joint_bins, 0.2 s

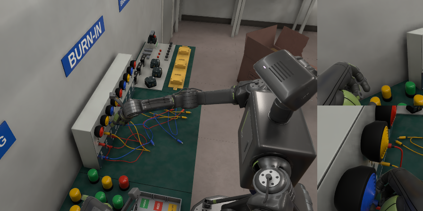R joints 64 12 -54 66 19 -92 144, 688 -128 140, 60 31 -73, 3 -93 -37, 0, tips 16 38 105, 18 59 109, 7 45 64, -10 42 57, -22 41 51. L joints 60 72 -56 97 95 -36 16, 564 303 238, 23 -51 -83, -95 8 -31, 10, tips 18 -30 106, 18 -65 108, 6 -44 74, -10 -40 67, -21 -39 59. Torso joints 403. Base. Camera 295 646 1030, 15 -73 -67, -98 -20 1

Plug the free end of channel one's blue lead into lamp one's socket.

127 130 128 134 128 124 129 17 126 113 135 125 143 135 128 128 130 128 127 132 128 126 132 128 129 128 129 128 128 129 26 128 128 128 128 128 128 128 128 128 128 128 128 128 128 128 128 128 128 128
